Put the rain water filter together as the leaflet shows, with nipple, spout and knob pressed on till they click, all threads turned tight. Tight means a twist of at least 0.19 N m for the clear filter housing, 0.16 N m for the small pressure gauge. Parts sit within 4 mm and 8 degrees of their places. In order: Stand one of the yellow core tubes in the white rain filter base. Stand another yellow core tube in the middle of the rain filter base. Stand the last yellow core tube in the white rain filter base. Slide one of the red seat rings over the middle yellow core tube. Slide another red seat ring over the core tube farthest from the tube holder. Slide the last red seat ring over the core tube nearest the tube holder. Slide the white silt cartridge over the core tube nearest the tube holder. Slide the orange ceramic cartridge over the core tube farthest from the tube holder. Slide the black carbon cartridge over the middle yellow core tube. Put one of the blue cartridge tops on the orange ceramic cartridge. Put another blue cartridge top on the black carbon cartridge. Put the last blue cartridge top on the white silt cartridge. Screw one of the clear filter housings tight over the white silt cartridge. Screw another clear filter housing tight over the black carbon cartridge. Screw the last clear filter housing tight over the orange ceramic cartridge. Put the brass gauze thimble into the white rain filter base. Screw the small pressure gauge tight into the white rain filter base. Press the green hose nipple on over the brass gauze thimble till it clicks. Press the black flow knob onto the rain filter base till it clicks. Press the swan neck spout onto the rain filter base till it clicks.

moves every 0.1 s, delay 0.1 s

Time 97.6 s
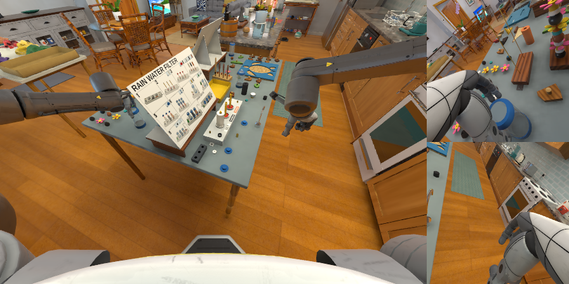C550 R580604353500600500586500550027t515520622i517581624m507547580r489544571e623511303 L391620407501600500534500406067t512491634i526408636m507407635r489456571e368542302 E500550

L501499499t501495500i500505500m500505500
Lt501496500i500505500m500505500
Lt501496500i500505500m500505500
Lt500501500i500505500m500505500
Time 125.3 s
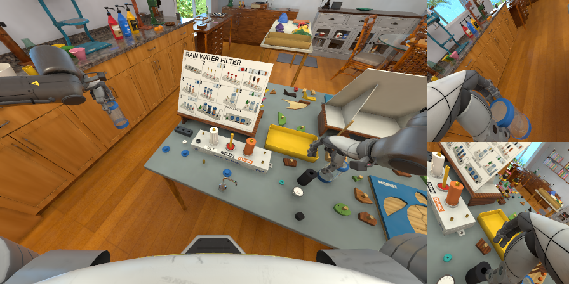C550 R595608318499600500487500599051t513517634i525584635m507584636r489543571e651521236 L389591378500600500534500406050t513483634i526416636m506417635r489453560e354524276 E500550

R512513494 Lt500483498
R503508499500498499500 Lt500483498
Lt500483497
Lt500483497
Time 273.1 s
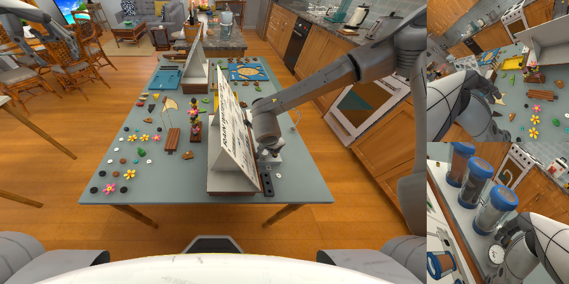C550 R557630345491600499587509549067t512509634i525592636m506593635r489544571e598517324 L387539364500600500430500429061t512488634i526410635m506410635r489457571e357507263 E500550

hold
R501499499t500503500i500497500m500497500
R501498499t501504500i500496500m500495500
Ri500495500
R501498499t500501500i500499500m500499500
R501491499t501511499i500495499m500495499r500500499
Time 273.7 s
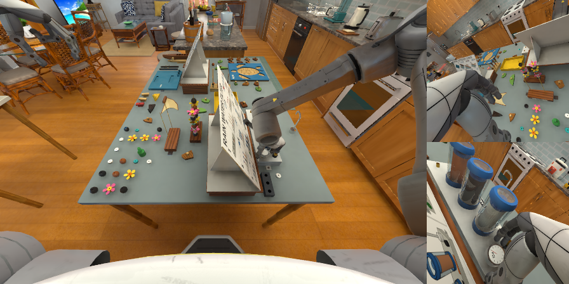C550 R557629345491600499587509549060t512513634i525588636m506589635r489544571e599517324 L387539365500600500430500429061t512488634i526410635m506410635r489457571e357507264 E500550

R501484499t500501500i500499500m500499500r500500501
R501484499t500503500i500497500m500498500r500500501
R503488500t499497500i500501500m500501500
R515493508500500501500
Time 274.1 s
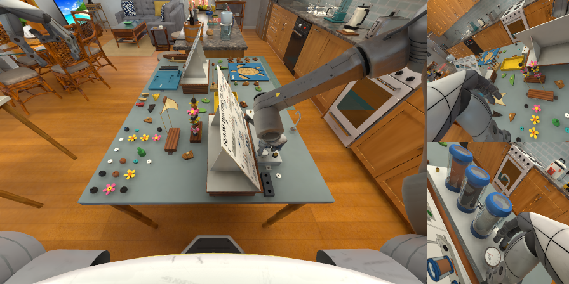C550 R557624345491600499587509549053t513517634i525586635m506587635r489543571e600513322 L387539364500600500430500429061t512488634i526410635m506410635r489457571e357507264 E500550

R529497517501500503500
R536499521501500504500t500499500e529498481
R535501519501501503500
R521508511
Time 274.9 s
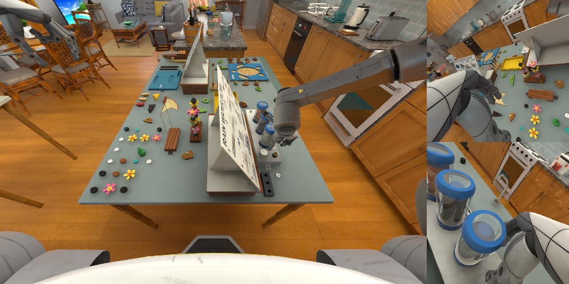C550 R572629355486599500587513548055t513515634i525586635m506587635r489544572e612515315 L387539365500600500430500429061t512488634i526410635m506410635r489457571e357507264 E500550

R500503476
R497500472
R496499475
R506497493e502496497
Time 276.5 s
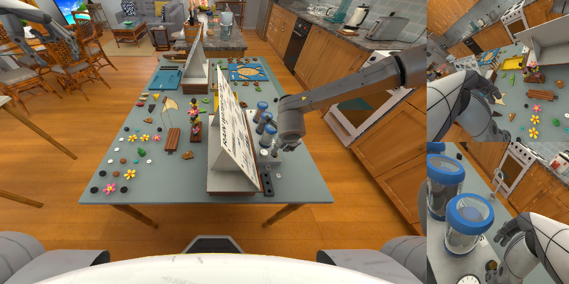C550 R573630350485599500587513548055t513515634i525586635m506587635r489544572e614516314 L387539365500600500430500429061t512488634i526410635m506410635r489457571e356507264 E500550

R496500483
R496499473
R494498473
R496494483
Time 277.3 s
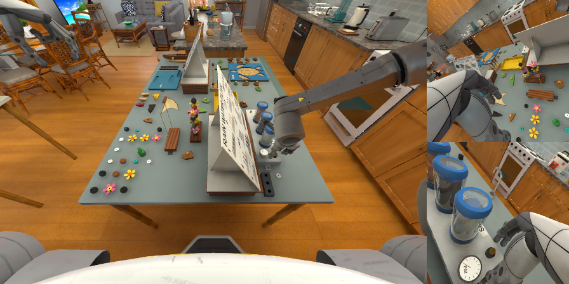C550 R569626343486599500587512548055t513515634i525586635m506587635r489544572e613513314 L387539365500600500430500429061t512488634i526410635m506410635r489457571e357507264 E500550

R477495503499500497500e474500518
R471501505499500497500e470504522
R473502504499499497500e470504520
R484504502
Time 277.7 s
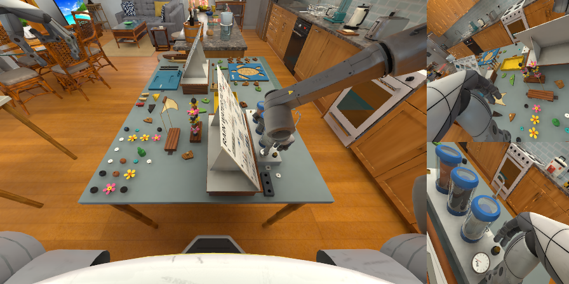C550 R561623344489599499587510548055t513515634i525586635m506587635r489544572e604511319 L387539365500600500430500429061t512488634i526410635m506410635r489457571e357507264 E500550

R495507499
R501513498
R502517499
R501512500
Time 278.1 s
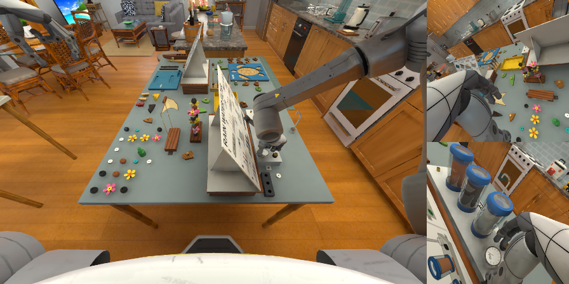C550 R557627345491600498587509549055t513515634i525586635m506587635r489544572e599514323 L387539364500600500430500429061t512488634i526410635m506410635r489457571e357507264 E500550

R501504499
hold
R501499498
hold
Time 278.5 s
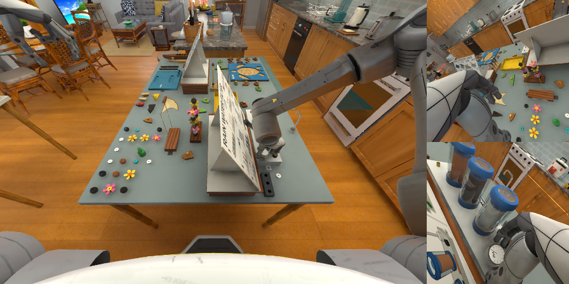C550 R557630345491600498587509549055t513515634i525586635m506587635r489544572e598517324 L387539364500600500430500429061t512488634i526410635m506410635r489457571e357507263 E500550

hold
hold
hold
R501499499
hold
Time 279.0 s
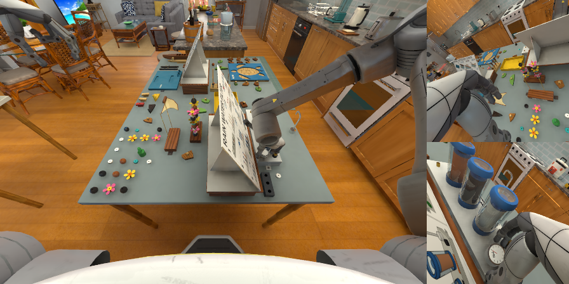C550 R557630345491600499587509549055t513515634i525586635m506587635r489544572e598517324 L387539365500600500430500429061t512488634i526410635m506410635r489457571e357507264 E500550

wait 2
Rt501503500i500497500m500497500
Rt501505500i500495500m500496500
R501500499m500496500
Rt501504500i500496500m500496500
Rt501504500i500496500m500496500
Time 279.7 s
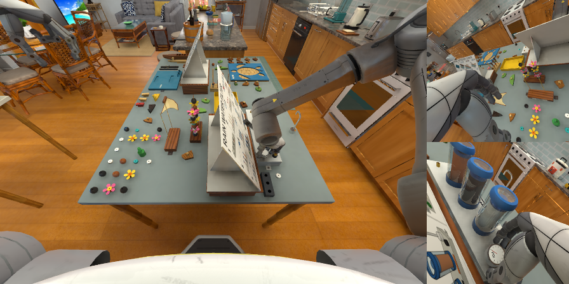C550 R557630345491600499587509549047t513519634i525582635m506583635r489544572e598517324 L387539365500600500430500429061t512488634i526410635m506410635r489457571e357507264 E500550

Ri500496500m500496500
Rt501503500i500496500m500496500
R500499499500504500500t501503500i500496500m501496500
R501499499500520500500t501503500i500496500m501496500
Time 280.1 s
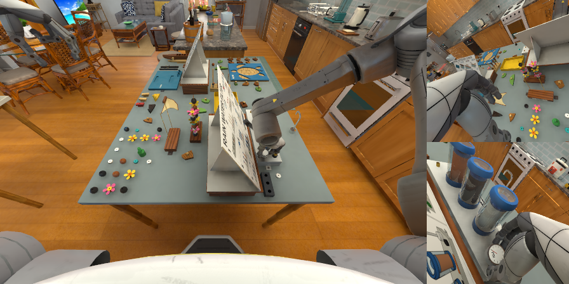C550 R557630345491600499587509549038t514523634i525577635m506578635r489544572e598517324 L387539365500600500430500429061t512488634i526410635m506410635r489457571e357507264 E500550

R501499499500536500500t501504500i500501500m500496500
R501499498500544500500t500502500i500499500m500499500e493514507
R500500498500546500500t501509498i499496499m500498499r500500498
R500500499500546500500t501515496i499492498m500495498r500500497
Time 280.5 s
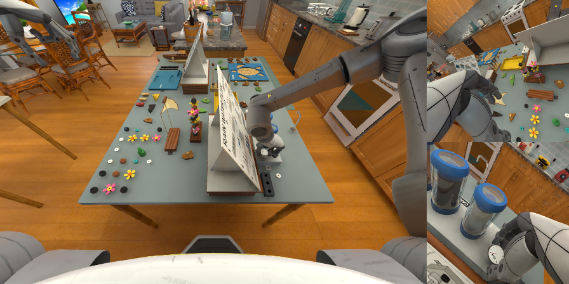C550 R557629345491600503599509506035t514524634i526577635m507576635r489544572e596521326 L387539365500600500430500429061t512488634i526410635m506410635r489457571e357507264 E500550

R501500499500546500500t501516496i499492498m499493498r500500497
R501500499500546500500t501516496i499491498m499492498r500500497
R502500499500543501500t501516496r500500497e508513499
R502500499501527501500t501516496r500500497
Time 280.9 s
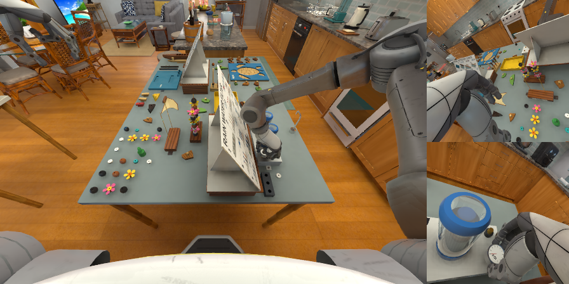C550 R557629345496600508581508441033t515526634i526576635m506575635r489544568e598527327 L387539364500600500430500429061t512488634i526410635m506410635r489457571e357507263 E500550

Rt501516496m500494498r500500497
R502499499500501500500t501517496r500501497
Rt501517496r500501497
Rt501517496r500501497
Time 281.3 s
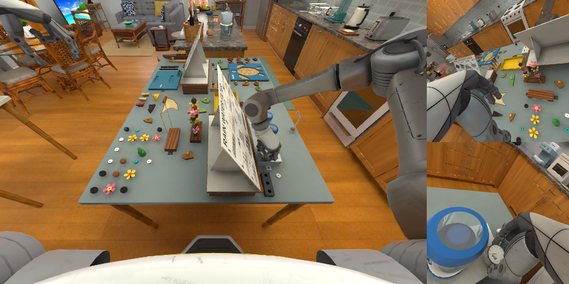C550 R557630345497600509564508424033t515526634i525575635m506574635r489544564e599529327 L387539364500600500430500429061t512488634i526410635m506410635r489457571e357507263 E500550

Rt500513498i499494499m500495499
Rt500504500i500498500m500498500r500500501
Rt500500499i500501500m500501500
Rt500500499
R501499499500497500500t500500499i500501500m500501500
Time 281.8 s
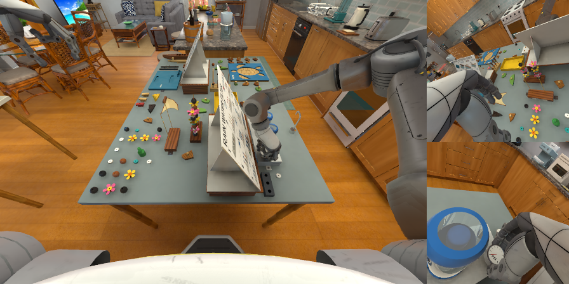C550 R557630345497600509564508424035t514524634i526576635m506575635r489545563e599529327 L387539364500600500430500429061t512488634i526410635m506410635r489457571e357507263 E500550

R501499499500480500500i500501500m500501500
R502500499500461501500t500498500i500503500m500503500
R501500499500451500500t499497500i500504500m500504500
R501499499501450500500e492485500
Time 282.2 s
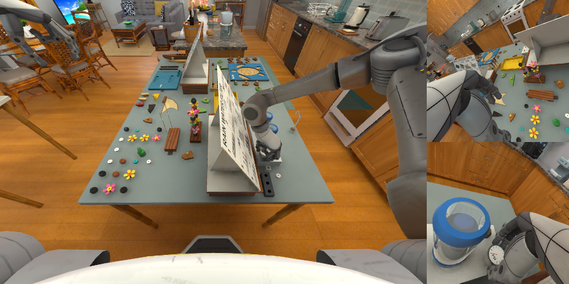C550 R557630345494600507583509446038t514523633i526577635m506577635r489545563e598527327 L387539364500600500430500429061t512488634i526410635m506410635r489457571e357507263 E500550

R501499500501450500500m500502500r500499503
R501499500500454500500i500501500m500502500r500499505
R501499499500471500500r500499506
Rr500500505
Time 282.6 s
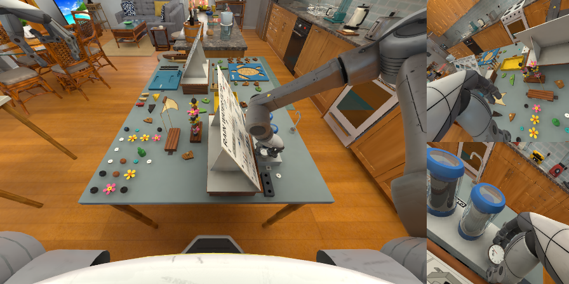C550 R557630345490600502598509515044t514520633i526581635m506580635r489544566e597520326 L387539364500600500430500429061t512488634i526410635m506410635r489457571e357507264 E500550

Rr500500503
hold
Rt500501500i500499500m500499500r500500501
Rt501504501i500495500m500496500
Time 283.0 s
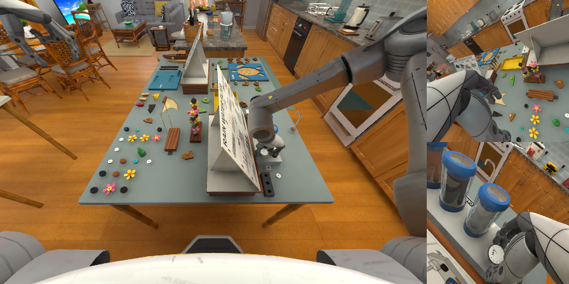C550 R557630345490600501597509524045t514520633i526581635m506581635r489544571e597520326 L387539365500600500430500429061t512488634i526410635m506410635r489457571e357507264 E500550

R501500499
Rt501504500i500496500m500496500
Rt501504500i500495500m500496500
Rt501504500i500501500m500496500
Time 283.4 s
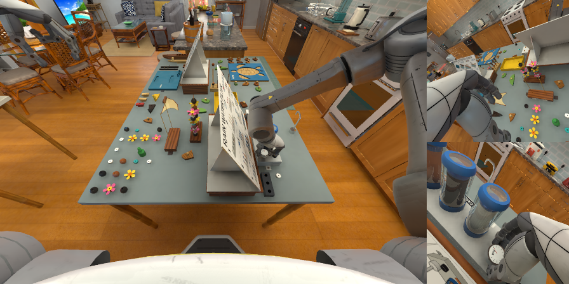C550 R557630345490600501597509524036t514524634i526577635m506577635r489544571e597520326 L387539364500600500430500429061t512488634i526410635m506410635r489457571e357507264 E500550

R501500499500503500500t500501500i500499500m501500500
R501499499500520500500t501514497i499493499m500494498r500500498
R501499498500539500500t502527491i498485496m500488495r500500497e496512505
R501500499500548500500t503528491m499487495r500500497
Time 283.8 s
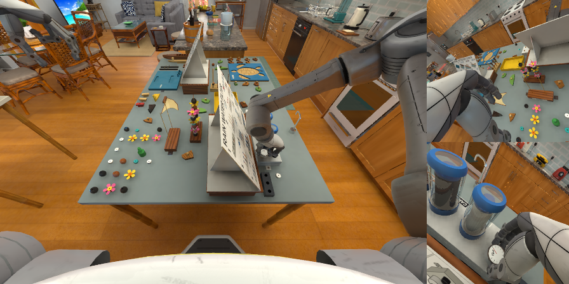C550 R557630345491600503600509504033t514526634i526575636m507575635r489544570e597521326 L387539365500600500430500429061t512488634i526410635m506410635r489457571e357507264 E500550

R500499499500550500500t503531489i498485495m499487495r500500497
R501499499500550500500t503534488i498483495m499485495r500500497
R501499499500547500500t503535486i498481494m500485494r500500497e508513499
R502499499500530500500t503535486r500501497
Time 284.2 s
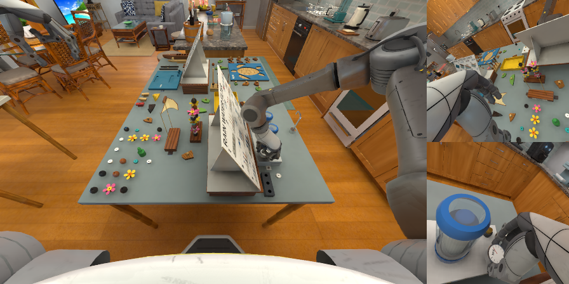C550 R557630345496600508577508437031t515527634i526575635m506574634r489544566e598528327 L387539364500600500430500429061t512488634i526410635m506410635r489457571e357507263 E500550

R502499499t503535486r500501497
Rt503535487i497482495r500501497
Rt503535487r500501497
Rt502527491i498486496m500488496
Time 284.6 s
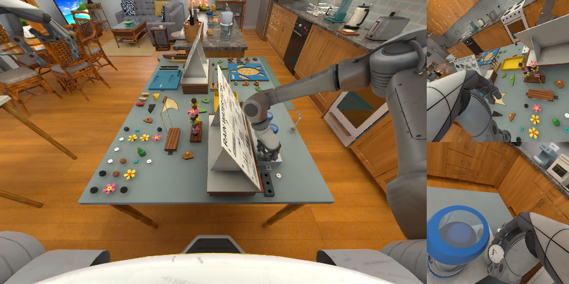C550 R557630345498600509564508424031t515527634i526575635m506574634r489545562e599529327 L387539364500600500430500429061t512488634i526410635m506410635r489457571e357507263 E500550

Rt501509498i500495499m500496499r500500501
R502498499t500499500i501500500m500501500r500499502
Ri500501500
R502499499500497501500i500501500m500501500
R502499499500481501500t500501500i500501500m500501500
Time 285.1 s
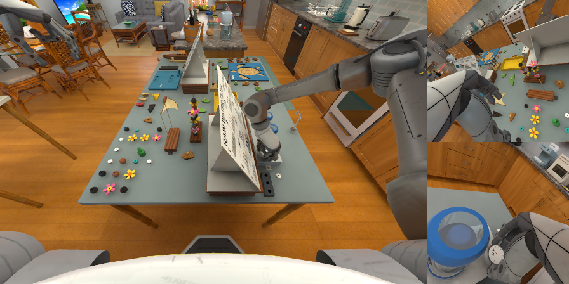C550 R557630345497600508565508424035t514524634i527576635m506576635r489544563e599529327 L387539364500600500430500429061t512488634i526410635m506410635r489457571e357507263 E500550

R502500499501463500500t500499500i500503500m500503500
R501500499501454500500t499494499i500506500m500507500r500500503
R500499498500453500500i499505500m500505500r500499505e490485501
R501499499500453499500t499497500i499502500r500499506
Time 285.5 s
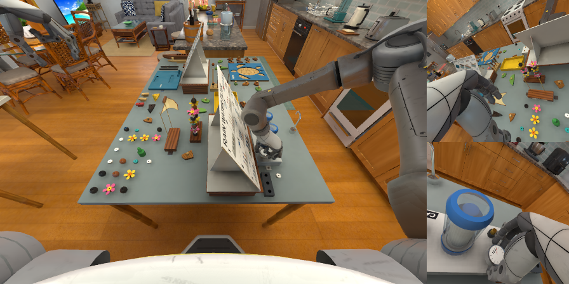C550 R557630345492600506594509468044t514521634i527580635m506581635r489544565e598526327 L387539364500600500430500429061t512488634i526410635m506410635r489457571e357507263 E500550

R502499499500456499500r500499505
R501499499500473500500t500501501r500500503
R501499499
R501499500501499500500
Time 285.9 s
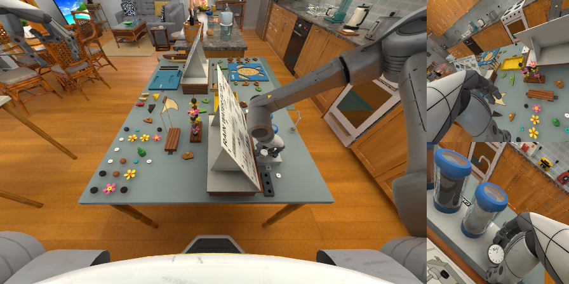C550 R557630345491600501598509518046t513519634i526581635m506582635r489543571e597520326 L387539365500600500430500429061t512488634i526410635m506410635r489457571e357507264 E500550

hold
hold
hold
hold
hold
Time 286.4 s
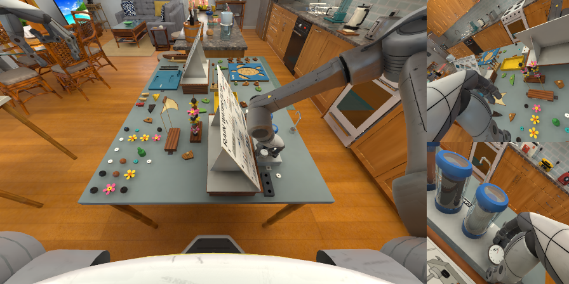C550 R557630345491600502598509518046t513520634i526581635m506582635r489543571e597520326 L387539364500600500430500429061t512488634i526410635m506410635r489457571e357507264 E500550

R501500498
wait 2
R501499499
hold
Rt501504500i500497500m500497501
R501500499t501505500i500495500m500496501
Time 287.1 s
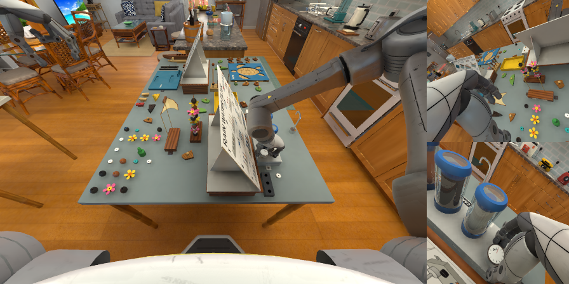C550 R557630345491600502598509518045t513520634i526581635m506582635r489543571e597520326 L387539364500600500430500429061t512488634i526410635m506410635r489457571e357507264 E500550

Rt501505500i500495500m500495500
Rt501505500i500495500m500494500
Rt501504500i500495500m500494500
Rt500499500i499500500m500495500
